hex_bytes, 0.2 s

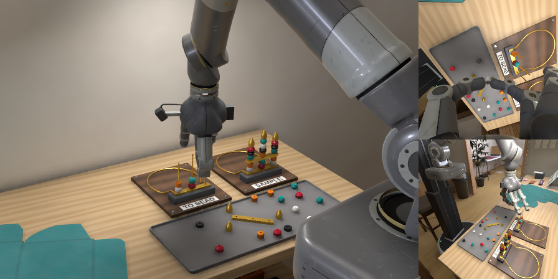R 2 643 1235, 0 100 5, -11 -5 99, 8, tips 0 -18 158, 30 116 164, 0 14 160, -30 116 164. Camera 782, 1 42 91, 100 -3 0

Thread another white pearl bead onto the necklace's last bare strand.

77DA837C4800800800FFF800800800800800800800800800800800800
